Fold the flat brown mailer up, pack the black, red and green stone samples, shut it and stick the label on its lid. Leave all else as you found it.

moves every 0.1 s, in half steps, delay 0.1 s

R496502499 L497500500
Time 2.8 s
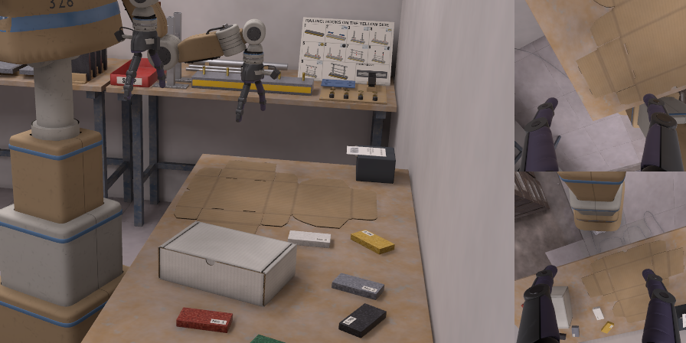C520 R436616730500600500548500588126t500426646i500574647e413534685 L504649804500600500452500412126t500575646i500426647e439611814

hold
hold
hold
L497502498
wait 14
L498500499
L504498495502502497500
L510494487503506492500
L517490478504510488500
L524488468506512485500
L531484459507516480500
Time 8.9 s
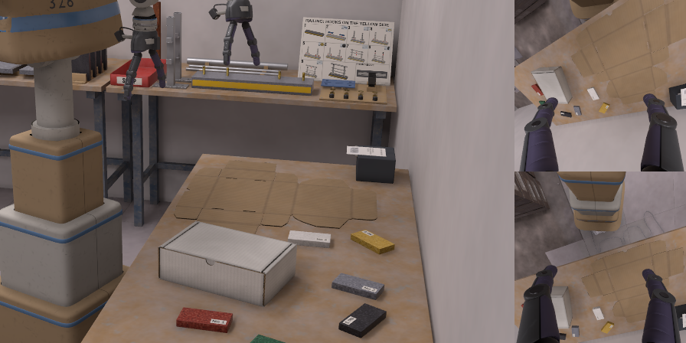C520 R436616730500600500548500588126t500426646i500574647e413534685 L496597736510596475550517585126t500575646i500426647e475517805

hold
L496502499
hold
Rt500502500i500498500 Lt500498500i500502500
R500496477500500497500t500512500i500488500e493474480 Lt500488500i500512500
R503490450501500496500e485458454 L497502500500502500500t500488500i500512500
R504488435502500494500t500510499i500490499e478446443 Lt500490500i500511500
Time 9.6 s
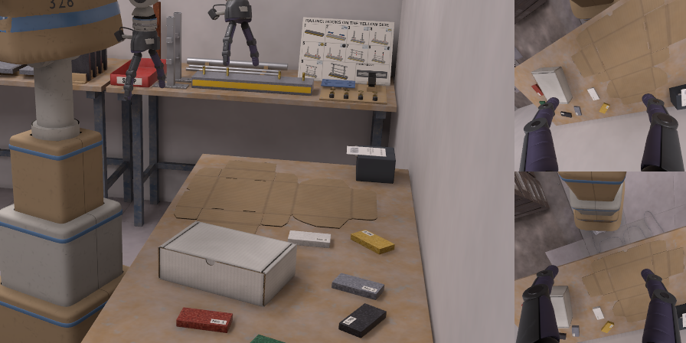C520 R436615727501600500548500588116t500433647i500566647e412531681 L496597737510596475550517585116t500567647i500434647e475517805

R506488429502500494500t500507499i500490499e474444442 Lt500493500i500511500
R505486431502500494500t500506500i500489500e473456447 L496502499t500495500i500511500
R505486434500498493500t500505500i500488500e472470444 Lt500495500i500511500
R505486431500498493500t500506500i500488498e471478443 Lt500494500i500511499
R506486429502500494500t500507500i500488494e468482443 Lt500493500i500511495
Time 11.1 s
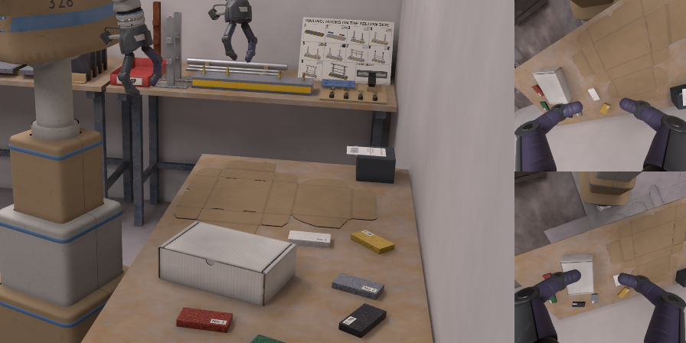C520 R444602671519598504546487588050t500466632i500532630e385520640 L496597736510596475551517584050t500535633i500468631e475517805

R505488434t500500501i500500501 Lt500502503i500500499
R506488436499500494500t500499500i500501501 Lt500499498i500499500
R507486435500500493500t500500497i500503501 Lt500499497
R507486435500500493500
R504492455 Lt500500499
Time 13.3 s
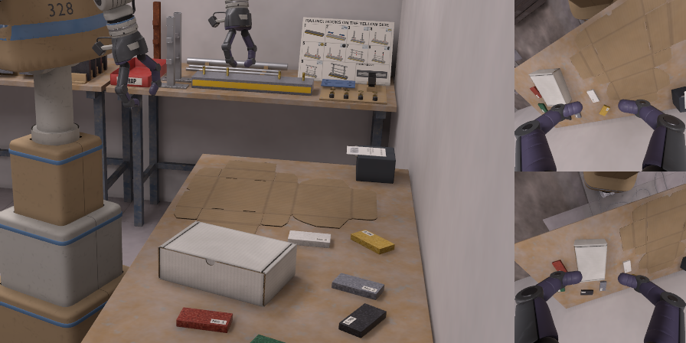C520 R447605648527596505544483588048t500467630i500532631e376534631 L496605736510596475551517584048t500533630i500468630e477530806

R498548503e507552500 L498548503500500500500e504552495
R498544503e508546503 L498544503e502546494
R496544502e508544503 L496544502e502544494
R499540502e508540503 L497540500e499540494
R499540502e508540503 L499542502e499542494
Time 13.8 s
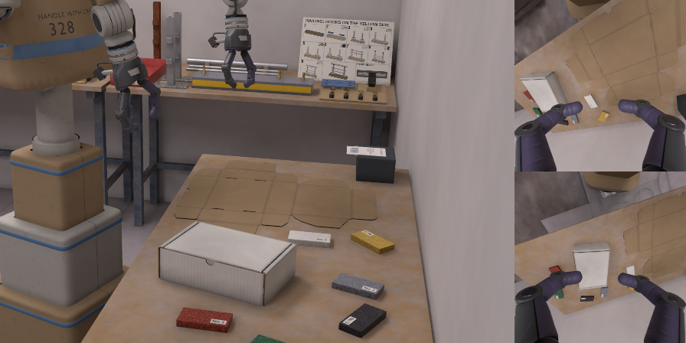C520 R447617648526596506544483588048t500467630i500532631e377546630 L496616736509596475551517584048t500533630i500468630e479543806

R498544503e508544503 L498544503e501546496
R499546502e506544502 L498544503e501544496
R497548500e506546502 L498548503e502546494
R497540500e506540502 L499542502e500542493
R498540503e508542503 L497542500e500542493
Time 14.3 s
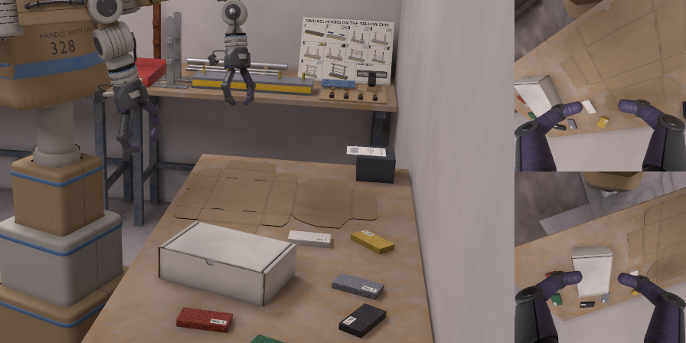C520 R447629648526596505544483588048t500467630i500532631e377563630 L496629737509596475551517584048t500533630i500468630e480559806

R498544503e508542503 L498542503e500542493
R499546502e508544503 L498546503e502544494
R497542500e508542503 L499544502e502544494
R497542500e508542503 L499542502e500542493
R498544503e508542503 L499542502e502544494
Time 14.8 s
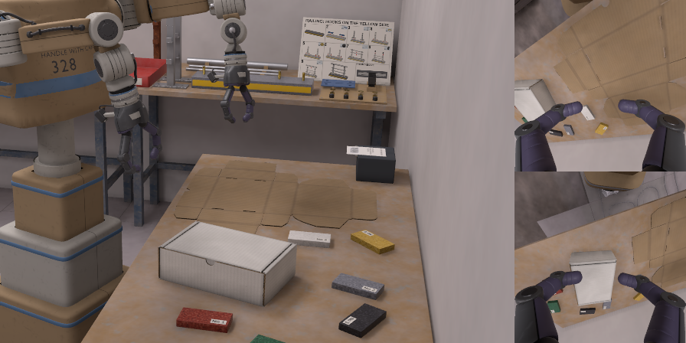C520 R447640648526596505544483588048t500467630i500532631e378576629 L496640736509596475551517584048t500533630i500468630e481573806

R498544503e508540503 L498544503e502548494
R497540500e506534502 L498542503e502544494
R497534500e506528502 L496534502e500538493
R498522503e506518505 L497522500e499526492
R498512503
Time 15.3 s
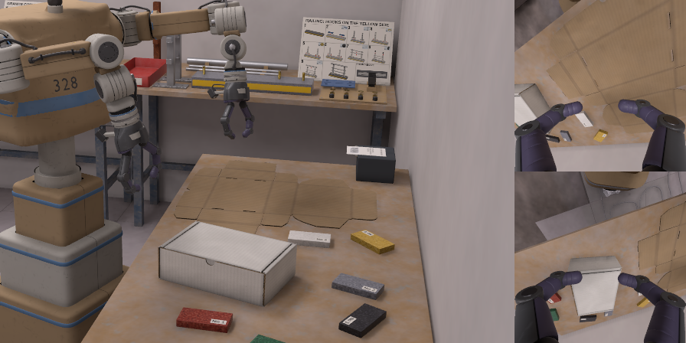C520 R447651648526596505544483588048t500467630i500532631e378587629 L496650737509596475551517584048t500533630i500468630e482586806

hold
hold
hold
hold
L499504502
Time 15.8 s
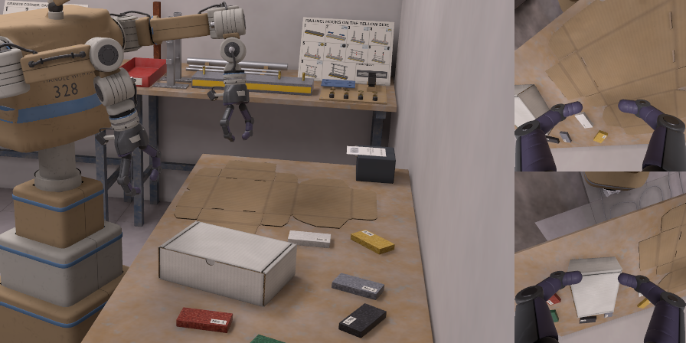C520 R447651648527596506544483588048t500467630i500532631e378588629 L496651737509596475551517584048t500533630i500468630e482587806

B501502505
B504506518
B507512534
B510518549
B511522559
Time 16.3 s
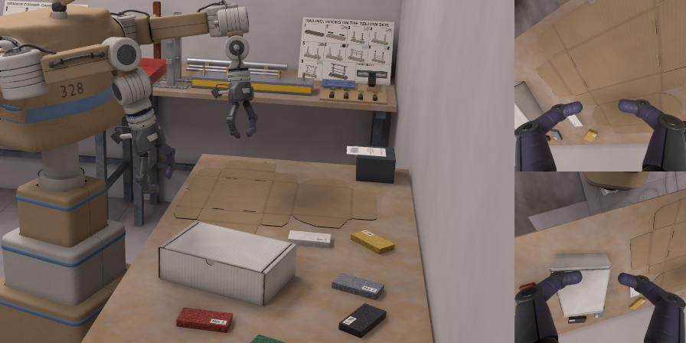C520 R461651659526596508536483592048t500467630i500532631e396588633 L502651751512596476543517589048t500533630i500468630e481587819

B512525565
B513526567
B512523562
B510520553
B508515539
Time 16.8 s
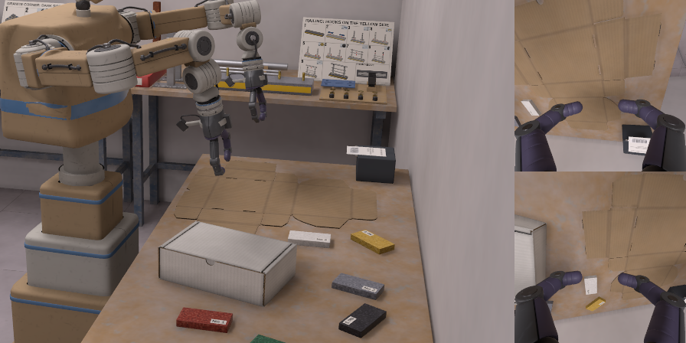C520 R493651692523596514513483598048t500467630i500532631e434588651 L511651791517596479521517596048t500533630i500468630e475587852

B505508524
hold
hold
hold
hold
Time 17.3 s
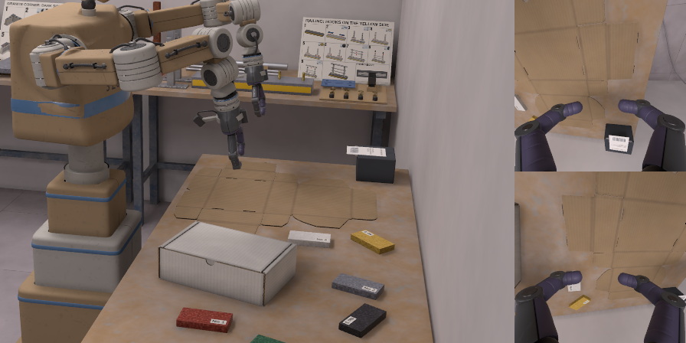C520 R497651698523596515509483598048t500467630i500532631e441588655 L511651798518596480517517597048t500533630i500468630e473587857

hold
hold
hold
R518532503e512492517 L514532491e503494480
R538564506498500499500e523492533 L534564485501500498500e505490466
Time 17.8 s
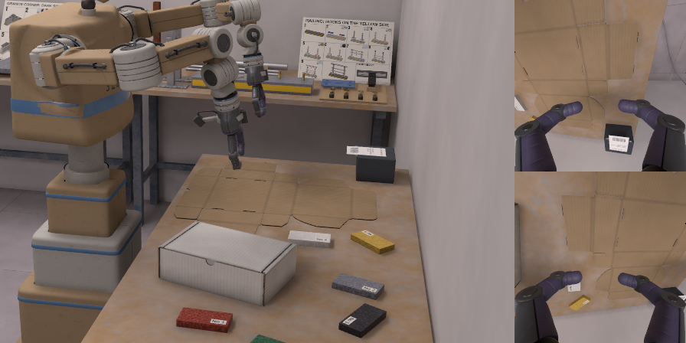C520 R498652698523596515509483598048t500467630i500532631e441588655 L511652798518596480517517597048t500533630i500468630e473587857

R548576506e529496542 L543578483502498497500e508496456
R547574508497500498500e530512543 L542574484e510516450
R545574507e532526547 L540574483502500497500e510530447
R545574507497502498500 L540576483e508538443
R547574508497502498500 L542576481501498496500e506538439
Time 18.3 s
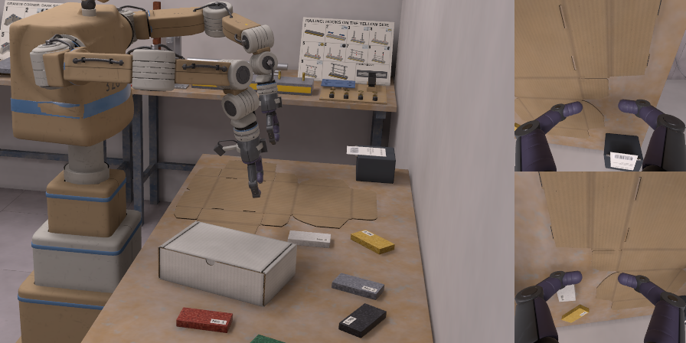C520 R512674700523597513510485598048t500467630i500532631e450593667 L524674792519597482516515598048t500533630i500468630e476593843

R542570507497500498500 L538570483501498496500e502540438
R524544505 L523544490
R506518502 L505518496
hold
hold
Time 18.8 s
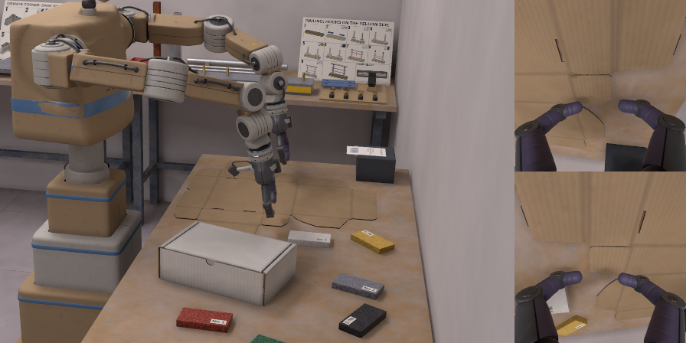C520 R518683701523597511510486599048t500467630i500532631e453599675 L530683790520596483516514598048t500533630i500468630e476600835

R499522502 L497524500
R500542503498500499500 L496544502
R500542503 L496544502
R498532503 L497532500
R496524502 L497524498
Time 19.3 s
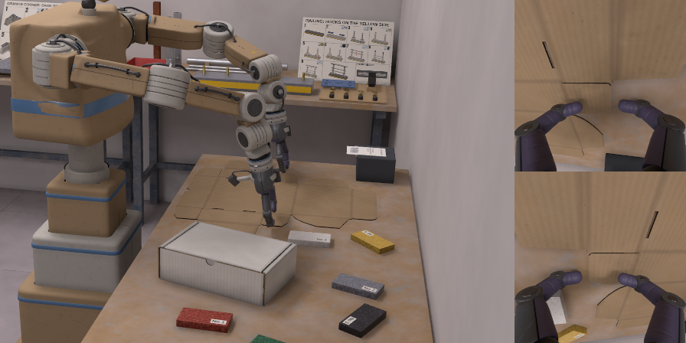C520 R519691701524597511510487599048t500467630i500532631e454604677 L530691790520596483516514598048t500533630i500468630e475605833

R496516505 L497516498
R498508503 L497510498
hold
hold
R499506512 L494508491
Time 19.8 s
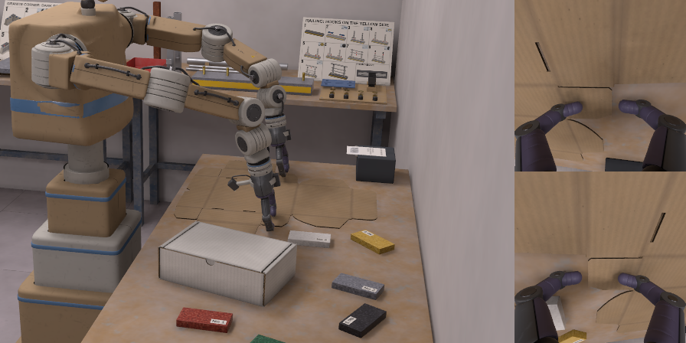C520 R519693702524597510510487599048t500467629i500532631e454606678 L530693789521596484516513598048t500533629i500468630e475606832

R500508520 L493508482
R500506523t500501501 L494508478
R500504520 L495506481
R498500516504500498500 L494502485t500499502
R498494513508498499500 L496496489493502502500t500497502
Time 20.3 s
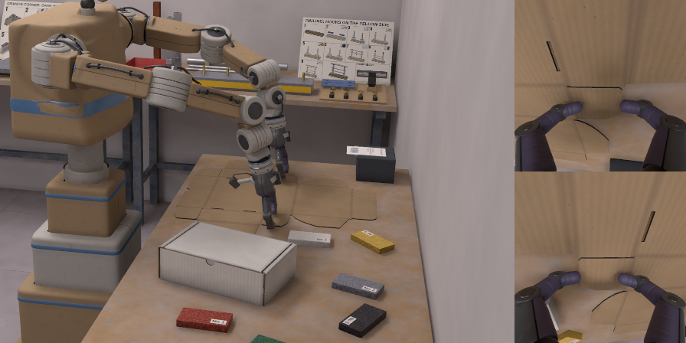C520 R519692705524596510510487599052t500464630i500532631e455606680 L530692786521597484515512598052t500536630i500468630e475607828

R497488508516496499500t500505501 L495488494485504504500t500495501
R497478508522494497500t500506500 L494480495478506503500t500493500
R495470506528492496500t500508499 L494472495472506501500t500492499
R495466506531492496500t500509497 L494466495468508503500t500491498
R494464511534492495500 L493464492466508505500t500490498
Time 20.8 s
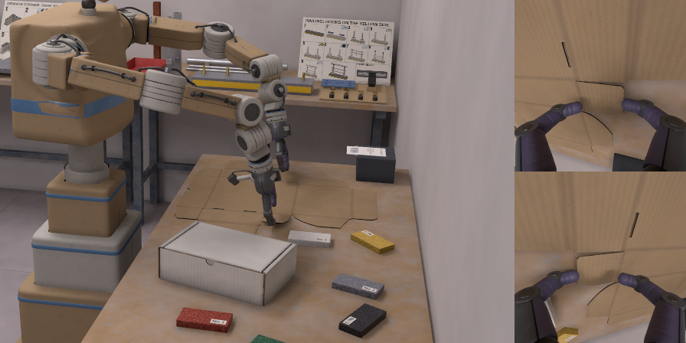C520 R519686705525592529505468595052t500463632i500532631e451605670 L529687786517592465519531593053t500537633i500468630e476605842

R496464515534492495500t500510497 L493464490466508505500t500490498
R495464519532492494500 L492464484466508505500t500489498
R497468523528492496500t500509499 L491466478469508504500t500489499
R497476530521494499500t500507501 L489472472479506501500
R499484537513496500500t500504503 L488484463489504502500
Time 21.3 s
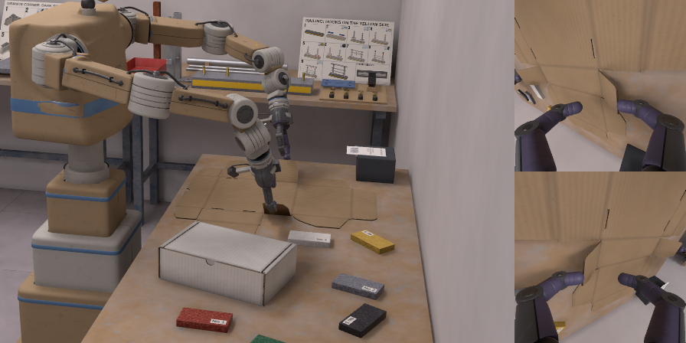C520 R519676709526581552498447584043t500473628i500532631e447605663 L529676782512581443523553581043t500527630i500468630e475606852

R500494550t500500504 L487496450t500499502
R503504562t500497504 L486504439t500503503
R502516570t500493505 L484516435t500507505
R506516568t500494503 L488520433497500500500t500507503
R504520561t500496501 L489520442t500505501
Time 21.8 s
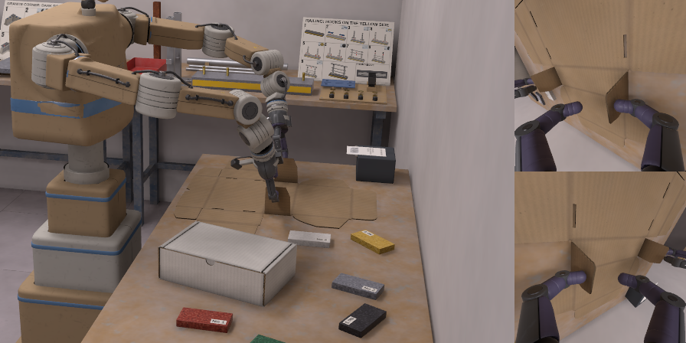C520 R521676724525580554498444583044t500471632i500532631e451607670 L526677767511580441523555580044t500529632i500468630e475607841

R501530551t500496501 L490528450
R501536541t500497500 L492536461t500503501
R501538528t500497500 L493538472t500502500
R500534517 L495534484
R499528512 L496528492t500501500
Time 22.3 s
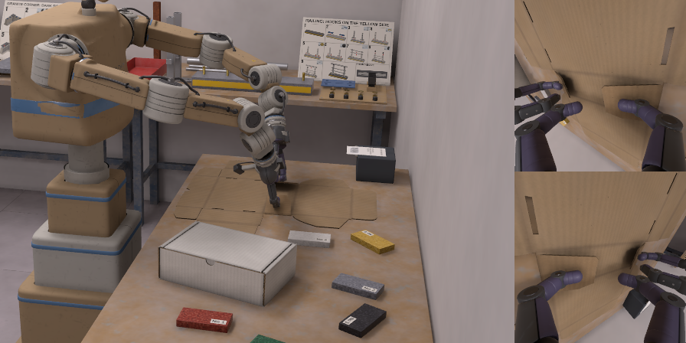C520 R522685734525580555498444583049t500467632i500532631e453612679 L525685757511580441523556580048t500533632i500468630e474613831

R498518506 L496518495
R498520506 L496520495
Rt500500501
R498516506t500500501 L497516498
R496500499 L498500503t500501502
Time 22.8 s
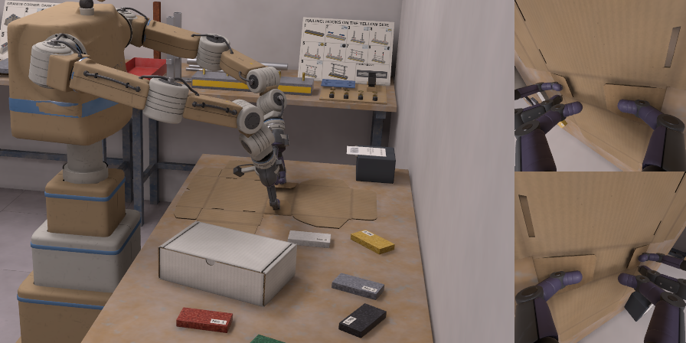C520 R522686734526581552498446584048t500467631i500532631e454612681 L525686757512581443524554581047t500532631i500468630e473613828

R496482492 L497482510e509478534
R495466481t500500501e494470465 L499466522t500501501
R490458470 L499460534
R487464460 L500466543
R489476454500500500500t500500499 L502476547500500500500t500500498
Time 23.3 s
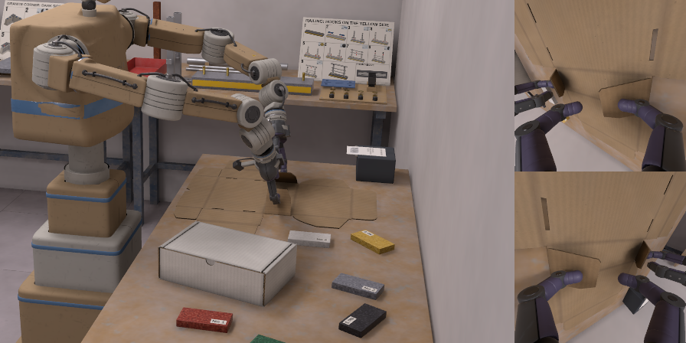C520 R521678728526580554498445583048t500468632i500532631e452608672 L526679764511580441523555580048t500533632i500468630e475608839

R494494455492502501500t500500498 L503492545508498499500
R488504456484504505500 L498504546517496500500
R454504468482504517500 L463504545520498513500
R421500472485502526500 L431498548520498523500
R415502456483502525500 L429504564523498520500
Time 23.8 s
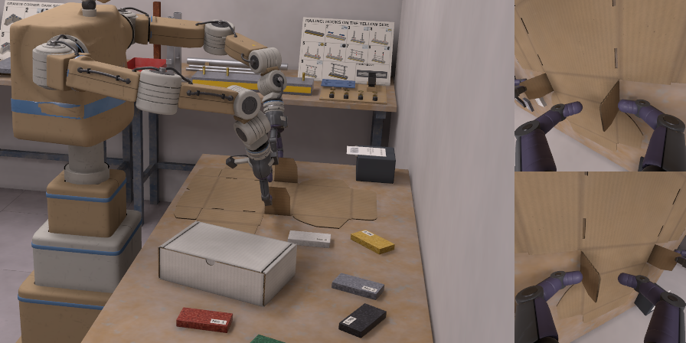C520 R512678717518588544505455589048t500468631i500532631e449603666 L519678776506588453517545587048t500533630i500468630e476603846

R427512437480502520500 L447512580525498514500
R437518424479500514500 L458518591526498509500
R444520415478500513500e482474474 L466520597525500507500e492472534
R447524415478500513500 L469524597525500507500
R454528422477500510500 L472530589524500505500
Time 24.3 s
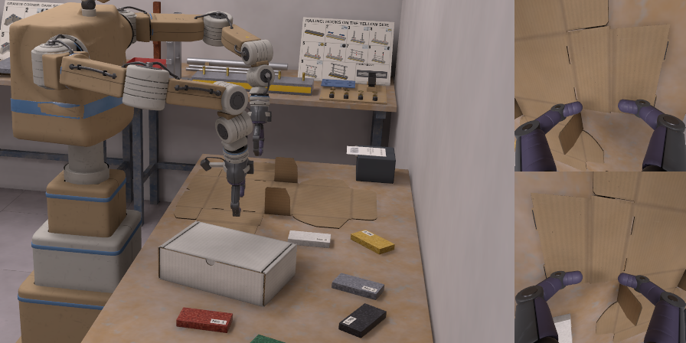C520 R495682696506596526511474596048t500468631i500532631e443599657 L508682801499597474513526596048t500533630i500468630e474599857

R463540437480500507500 L482540574520500503500
R475544453484500505500 L490544553517500500500
R487530475489500502500 L494530528511500498500
R494512491 L496512509
hold
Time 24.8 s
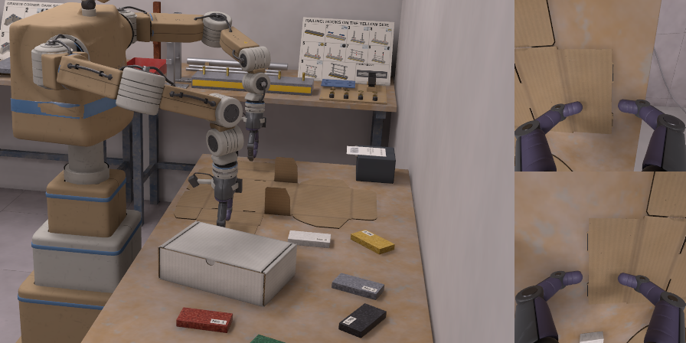C520 R489690685502599514512486598048t500468631i500532631e442601655 L506690813499599486513514598048t500533630i500468630e473601860

hold
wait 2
R499500502
R500500503
hold
hold
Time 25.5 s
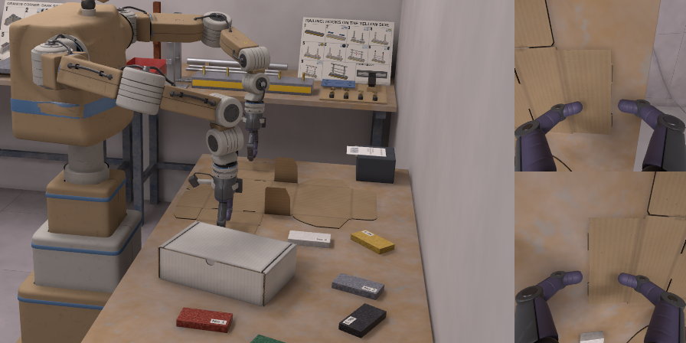C520 R490689685502599514512486598048t500468631i500532631e442601655 L505690813499599486513514598048t500533630i500468630e473601860

hold
R497514500 L498514499
R496524502 L498524499
R498522503 L500522497
R501514506 L499514494500500500500
R500508513 L496510489
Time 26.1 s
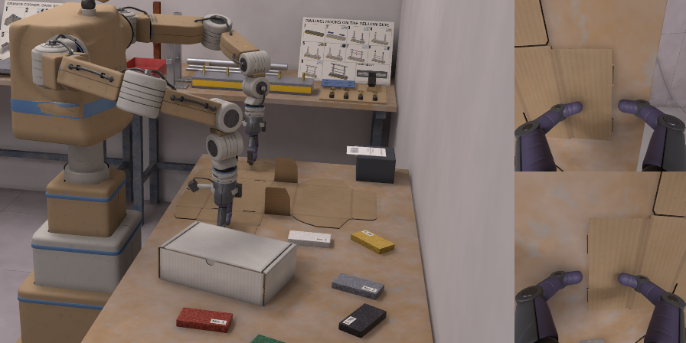C520 R489693685502599513512486598048t500468630i500532631e443603656 L506693813499599486513514598048t500532630i500468630e473603858

R500508520502500501500 L496508482
R501506521 L496506479
R501504521 L496504479
R501500516504500498500 L496500485497500500500
R499496512507500498500 L496496489492500501500t500497501
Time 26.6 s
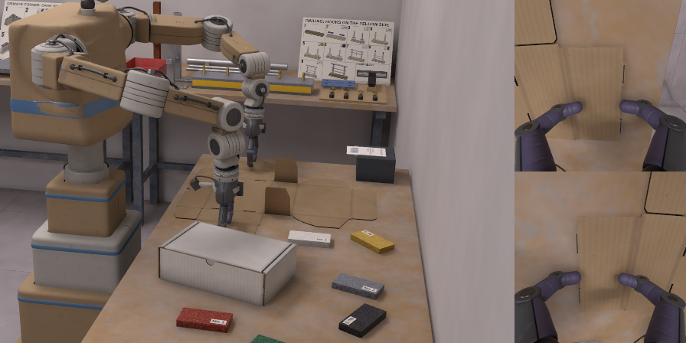C520 R490693689502599513513487598051t500465630i500532631e444603659 L505693809498599487512513598051t500535629i500468630e474603855

R498486509514500498500t500505500 L496488492484500501500t500495501
R498478506522500497500t500507500 L496478495478500503500t500493500
R498472506528498496500t500508499 L497472498472500504500t500491499
R498470506532498497500t500509498 L496468495468502503500t500490498
R500466507536500495500t500510497 L496466492465502503500t500489497
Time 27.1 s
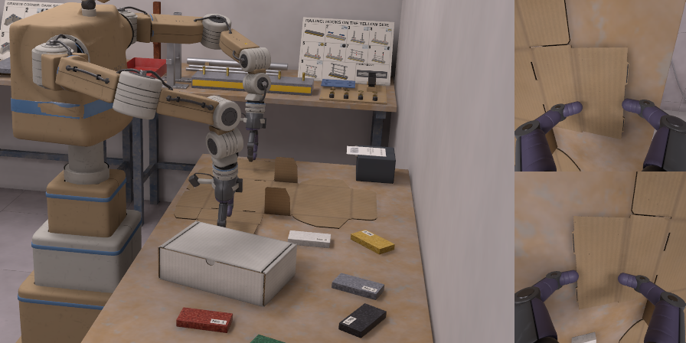C520 R490687689504596529512471595054t500462632i500532631e438602651 L505688809496596471511529595054t500538633i500468630e471603867

R500464513535500494500t500511497 L497464488465500503500t500488496
R500464517532498494500t500512498 L498462483465500503500t500488497
R501466521531498496500 L497466478469502504500t500489498
R501474528522500497500t500510500 L496474472478502503500t500491500
R501486528t500506501 L495484474t500495502
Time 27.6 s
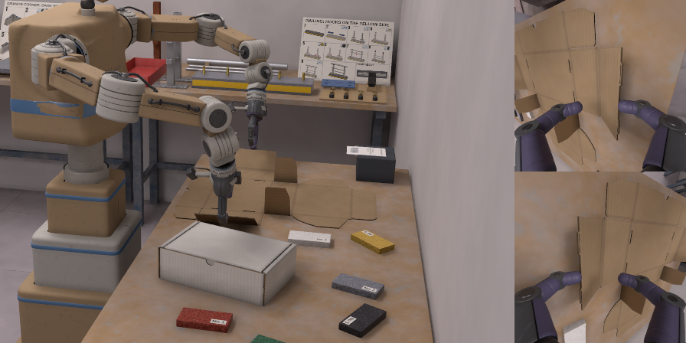C520 R490677692507584554511446583045t500471629i500532631e432603645 L505677806493584446510554584044t500529628i500468630e467604875

R494498501496498502500t500502503 L494498501504500498500t500499504
R481508475483498502500t500498504e498474496 L487508528515500496500t500501504e499474504
R450510487476500502500t500497502e479474481 L455510526522500497500t500502502
R420506512476500502500t500495499e471482473 L420506510525500497500t500505499
R405506533476500502500t500495498e476486479 L400506492525500497500t500506498
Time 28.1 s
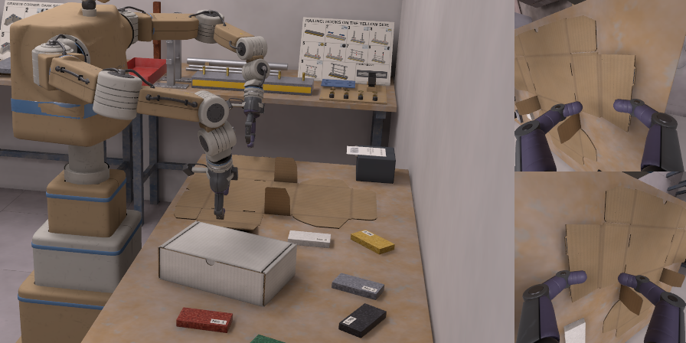C520 R483677691506590544511456589043t500472632i500532631e428600642 L498677808494589456511545589043t500527632i500468630e465601878

R407510543478500503500 L400510482524500498500
R431526551476500505500 L421526468524502498500
R462542554475500506500t500499500 L450544460525502497500
R484552551475500503500 L473552457525500497500
R492552547478500503500 L480552457524500498500
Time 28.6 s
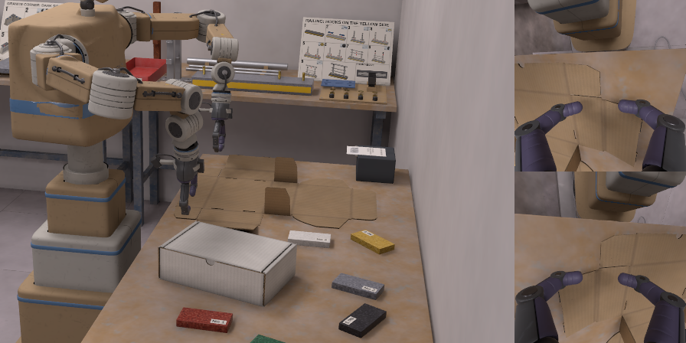C520 R466684703503597522513478597048t500468630i500532631e436602648 L478684801498597478513522597048t500533630i500468630e472603864

R495532529486500502500 L488532473514500498500
hold
L497502500500500500500
L499502502
hold
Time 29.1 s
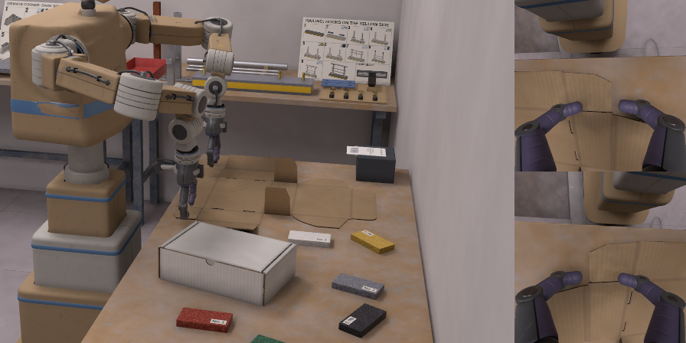C520 R465689708502599514513486598048t500468630i500532631e441603654 L476689797498599486513514598048t500533630i500468630e474604856

hold
hold
hold
L502502501
hold
hold
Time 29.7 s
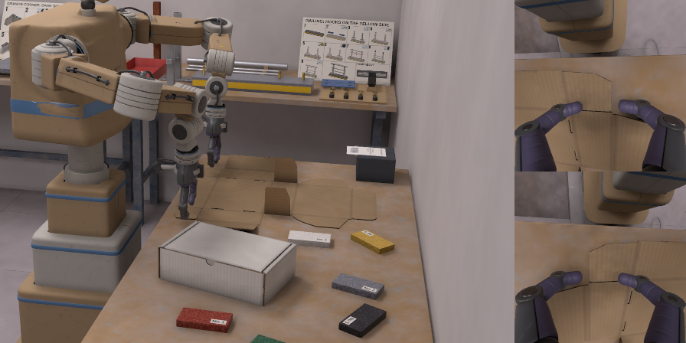C520 R465689708502599514513486598048t500468630i500532631e441603654 L477689797498599486513514598048t500533630i500468630e474604856

hold
R499516502 L497514500
R498526503 L496526499
R499524504 L497524498
R499516504 L496514495
R499508512 L497508488
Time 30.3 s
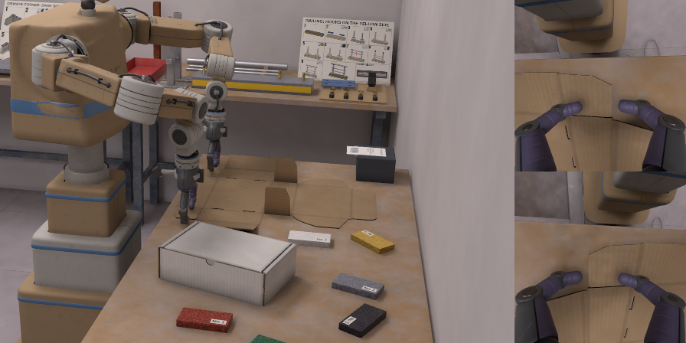C520 R465693708502599514513486598048t500468629i500532631e441606655 L477693796498599486513514598048t500532629i500468630e474607855

R500508520 L496508482
R501506521 L496506479t500500502
R503504520t500500502 L496504482
R501500516504500501500t500501502 L495500486
R500496513508498499500t500503502 L497496490492500501500t500497502
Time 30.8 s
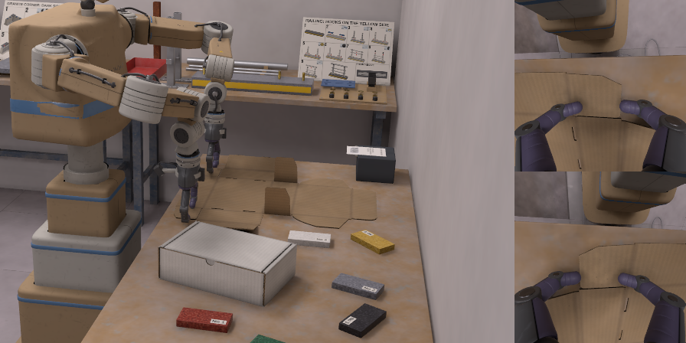C520 R466693712502599513513487598052t500464630i500532631e444606658 L476693793499599487513513598051t500536630i500468630e475607851

R500488507515498496500t500505501 L498488493483500502500t500495501
R500478507522500497500t500507500 L496478495478500503500t500493500
R498472506528500496500t500508499 L496472495472500504500t500492499e484484564
R498468506532500497500t500510498 L496470495468500503500t500490498
R500466507534500495500t500511497 L498466493465500503500t500489497
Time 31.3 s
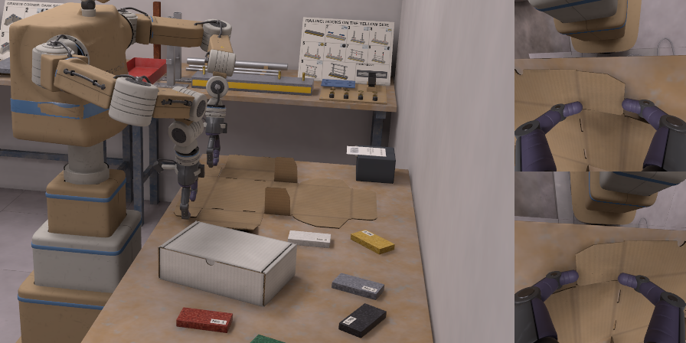C520 R466687712504595529512470595054t500462633i500532631e434606647 L476687792496596471512529595054t500538633i500468630e471606865

R502466511534500495500t500512496 L496464489464500505500t500488496
R500464517534498495500 L496464485466500505500t500488496
R500466523531498496500t500511498 L497466478469502504500
R501476528522500497500 L496474472479502501500t500492500
R502484534514500498500t500503503e506488502 L494482468487500500500t500497502
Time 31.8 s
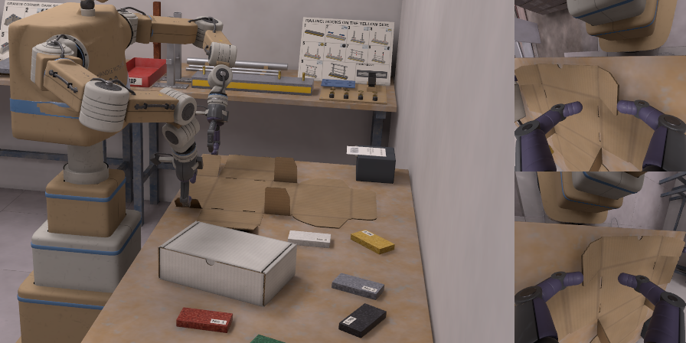C520 R466677715507584554511446584042t500473628i500532631e425606640 L476677789493584446510554583042t500527628i500468630e465607877

R505492546t500499504e524490515 L494492455t500501504
R505502559t500496505 L491502443t500504505
R508512566t500492506 L491512436t500507506
R508516566t500493502 L491516433t500506502
R504522558t500495501 L489520442t500504501
